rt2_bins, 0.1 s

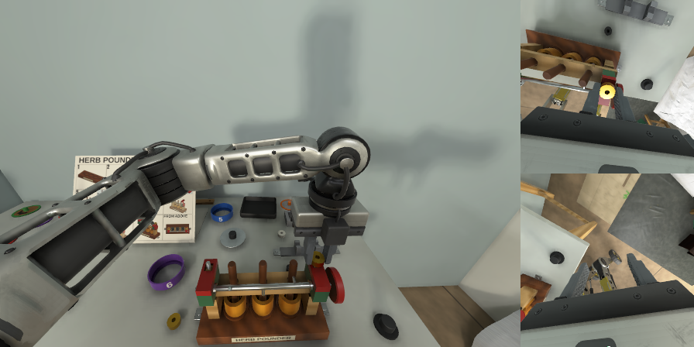R 319 -359 151, 0 0 -100, -48 -88 0, 69. L 379 -24 188, 0 0 -100, 28 -96 0, 25. Base. Camera 129 24 476, 87 23 -44, 26 -97 0

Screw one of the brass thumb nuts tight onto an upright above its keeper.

0 128 128 128 128 128 128 95 128 128 128 128 128 88 255 128 128 128
